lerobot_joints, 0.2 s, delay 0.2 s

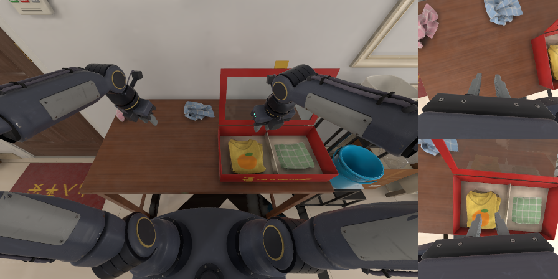R joints 2 2 21 110 -28 63 18, 405 -188 221, 25 0 -97, 16 -99 5, 30. L joints 23 7 30 103 -20 58 -7, 447 225 209, 25 -14 -96, -34 -94 5, 30. Torso joints 427. Base. Head 0 54. Camera 44 1 650, 58 0 -81, 0 -100 0
{"right_j1.pos": 2.0, "right_j2.pos": 2.4, "right_j3.pos": 21.0, "right_j4.pos": 109.8, "right_j5.pos": -27.7, "right_j6.pos": 62.5, "right_j7.pos": 18.4, "right_grip.pos": 27, "left_j1.pos": 23.0, "left_j2.pos": 7.2, "left_j3.pos": 30.4, "left_j4.pos": 103.5, "left_j5.pos": -19.7, "left_j6.pos": 58.2, "left_j7.pos": -6.6, "left_grip.pos": 27, "t1.pos": 426.7, "forward.pos": 0.0, "left.pos": 0.0, "turn_left.pos": 0.0, "pan.pos": 0.1, "tilt.pos": 54.3}

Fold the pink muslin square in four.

{"right_j1.pos": 2.0, "right_j2.pos": 2.4, "right_j3.pos": 21.0, "right_j4.pos": 109.8, "right_j5.pos": -27.7, "right_j6.pos": 62.5, "right_j7.pos": 18.4, "right_grip.pos": 27, "left_j1.pos": 23.0, "left_j2.pos": 7.2, "left_j3.pos": 30.5, "left_j4.pos": 103.5, "left_j5.pos": -19.7, "left_j6.pos": 58.2, "left_j7.pos": -6.5, "left_grip.pos": 27, "t1.pos": 426.7, "forward.pos": 7.5, "left.pos": 116.8, "turn_left.pos": -0.2, "pan.pos": 0.1, "tilt.pos": 54.3}
